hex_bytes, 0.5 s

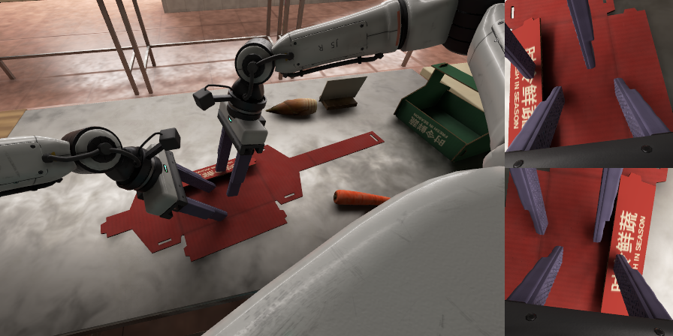R -58 426 345, -25 95 -17, -40 6 92, 70. L -84 445 297, 53 82 23, 40 0 -92, 69. Base. Head -35 49. Camera 464, 0 75 66, 100 0 0

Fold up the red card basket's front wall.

8ABA356AE7D58097F274D800800800800800800737800800800800800
